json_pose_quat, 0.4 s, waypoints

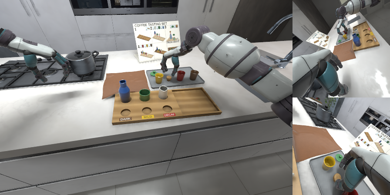R 887 -147 994, -1 0 -100, 76 65 0, 46, tips 21 25 153, 30 91 154, 6 91 154. L 698 424 1079, 0 0 -100, -58 82 0, 64, tips 22 -16 153, 30 -101 154, 6 -100 154. Base. Head 0 42. Camera 232 0 1359, 74 0 -67, 0 -100 0
{"right": {"position": [0.887, -0.147, 0.994], "rotation": [0.002, -0.416, -0.909, 0.002], "gripper": 0.046, "thumb": [0.021, 0.025, 0.153], "index": [0.030, 0.091, 0.154], "middle": [0.006, 0.091, 0.154]}, "left": {"position": [0.698, 0.424, 1.079], "rotation": [0.001, -0.303, 0.953, 0.001], "gripper": 0.064, "thumb": [0.022, -0.016, 0.153], "index": [0.030, -0.101, 0.154], "middle": [0.006, -0.100, 0.154]}, "base": [0.000, 0.000, 0.000], "head": [-0.002, 0.732]}

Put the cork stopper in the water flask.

{"right": {"position": [0.885, -0.150, 0.950], "rotation": [-0.001, -0.416, -0.909, 0.002], "index": [0.030, 0.091, 0.155]}, "left": {"position": [0.697, 0.424, 1.079], "thumb": [0.022, -0.015, 0.153]}}
